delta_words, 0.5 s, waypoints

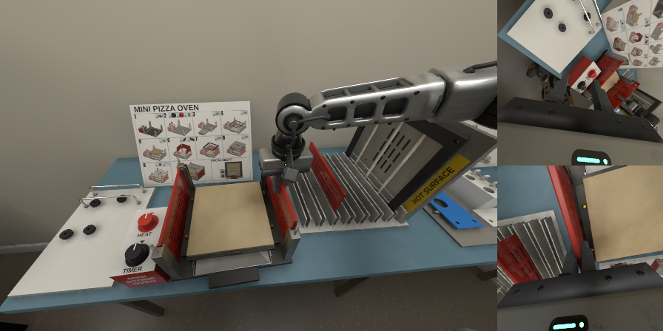R 82 342 290, 0 100 0, -99 0 -13, 8. L -450 209 139, 35 86 36, 65 -50 57, 43. Base. Head -8 42. Camera 1344, 0 67 74, 100 0 0

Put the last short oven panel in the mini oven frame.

R down 36 tipnear 1 open 20 L left 1 near 1 tipaway 0 B500500500 E500499
